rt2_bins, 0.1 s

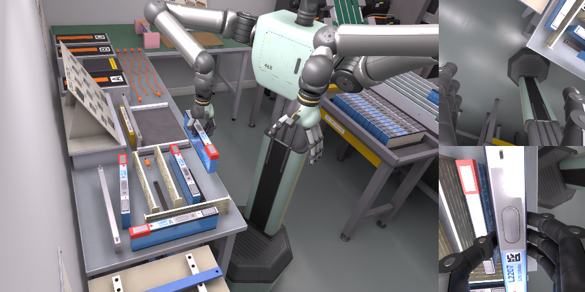R 344 -181 222, -2 1 -100, -90 43 3, 26, tips 0 -22 144, 23 22 147, 0 21 147, -23 21 147. L 423 247 467, 0 0 -100, 0 -100 0, 126, tips 0 76 145, 23 -74 147, 0 -74 147, -23 -74 147. Base. Camera 1186 540 1039, -63 -46 -62, -66 74 12

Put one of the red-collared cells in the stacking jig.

0 129 112 128 127 128 130 233 128 128 128 128 128 128 128 128 128 128 128 128 128 128 128 128 128 128 0 128 128 128 128 128 128 128 128 128 128 128 128 128 128 128
